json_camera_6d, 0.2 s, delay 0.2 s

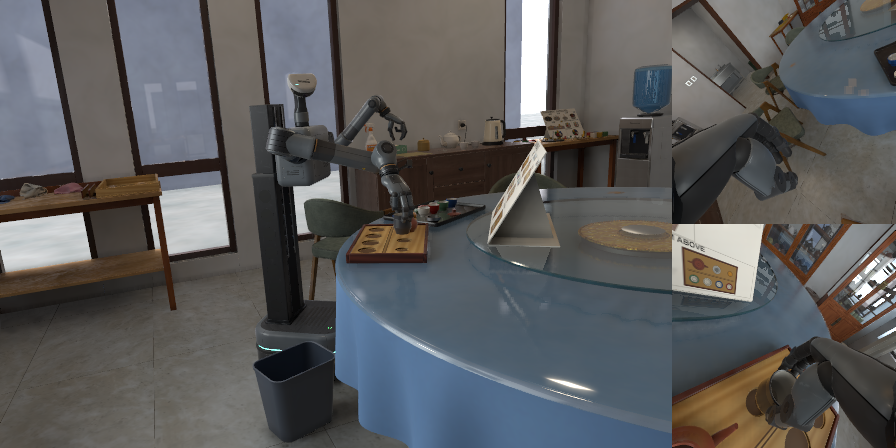R 215 -27 1560, 7 97 23, 25 21 -95, 49, tips 17 14 124, 26 79 125, 6 80 125, -13 42 57. L 327 -460 2577, 7 97 23, -98 2 19, 22, tips 17 -28 123, 25 -66 125, 6 -66 124, -13 -40 67. Base. Camera 1212, -7 -97 -23
{"right": {"position": [0.215, -0.027, 1.560], "rotation": [0.967, -0.120, 0.226, 0.247, 0.206, -0.947], "gripper": 0.049, "thumb": [0.017, 0.014, 0.124], "index": [0.026, 0.079, 0.125], "middle": [0.006, 0.080, 0.125], "ring": [-0.013, 0.042, 0.057]}, "left": {"position": [0.327, -0.460, 2.577], "rotation": [-0.176, 0.238, -0.955, -0.982, 0.022, 0.186], "gripper": 0.022, "thumb": [0.017, -0.028, 0.123], "index": [0.025, -0.066, 0.125], "middle": [0.006, -0.066, 0.124], "ring": [-0.013, -0.040, 0.067]}, "base": [0.000, 0.000, 0.000]}

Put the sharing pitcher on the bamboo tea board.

{"right": {"position": [0.217, -0.026, 1.561], "rotation": [0.967, -0.120, 0.226, 0.247, 0.205, -0.947], "gripper": 0.035, "thumb": [0.018, 0.026, 0.123], "index": [0.026, 0.073, 0.124], "middle": [0.006, 0.073, 0.123], "ring": [-0.013, 0.041, 0.057]}, "left": {"position": [0.327, -0.460, 2.577], "rotation": [-0.176, 0.238, -0.955, -0.982, 0.022, 0.186], "gripper": 0.022, "thumb": [0.017, -0.028, 0.123], "index": [0.025, -0.066, 0.125], "middle": [0.006, -0.067, 0.124], "ring": [-0.013, -0.040, 0.067]}, "base": [0.000, 0.000, 0.000]}
